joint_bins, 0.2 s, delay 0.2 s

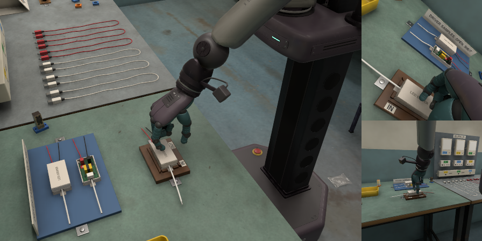R joints -66 60 -46 110 -67 -17 116, 501 208 50, -7 0 -100, 100 1 -7, 26, tips 15 17 125, 15 72 124, 6 44 74, -10 40 66, -22 39 60. Torso joints 729. Base. Camera 720 787 615, -30 -72 -63, -92 38 0

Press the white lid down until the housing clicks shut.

121 113 121 135 121 134 129 75 128 128 128 128 128 128 128 128 128 128 128 128 128 128 128 129 128 128 128
